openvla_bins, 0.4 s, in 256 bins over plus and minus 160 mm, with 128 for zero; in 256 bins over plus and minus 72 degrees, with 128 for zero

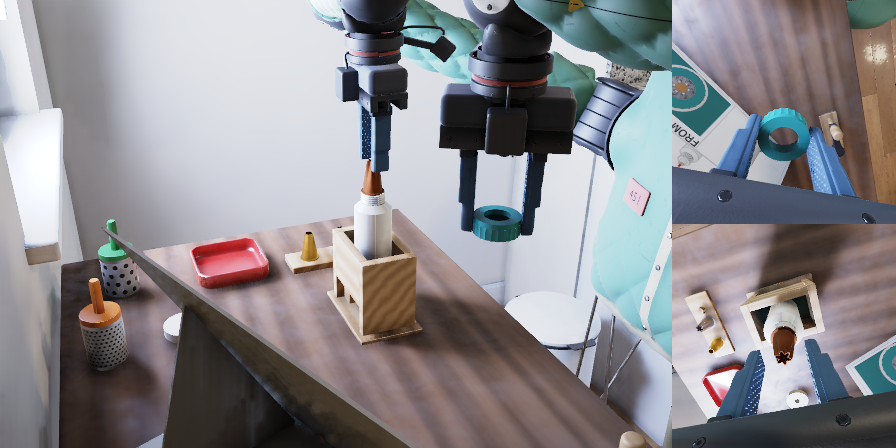R 48 -87 888, 2 90 43, 27 41 -87, 39. L 150 -6 651, 2 90 43, 98 7 -20, 43. Camera 538, -2 -90 -43

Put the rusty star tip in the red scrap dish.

128 142 134 128 128 128 91 128 128 128 128 128 128 78
